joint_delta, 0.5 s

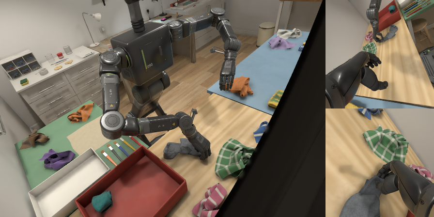R joints 63 38 -92 98 44 -58 56, 455 -122 816, -18 -6 -98, 94 28 -19, 12, tips 16 39 121, 21 64 124, 4 68 124, -13 66 122, -28 68 110. L joints 84 80 -100 121 106 -42 -39, 347 245 968, 3 -7 -100, -37 92 -7, 62, tips 15 -8 124, 21 -85 125, 4 -85 125, -13 -86 122, -28 -88 110. Torso joints 358. Base. Camera 843 -561 1619, -63 44 -64, 68 72 -17

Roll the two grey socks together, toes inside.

R507499500501535481484491t500505499i500496500m500496500r500496500l500496500 L500500500500500500500501t500500500i500500500m500500500r500500500l500500500 B500500500
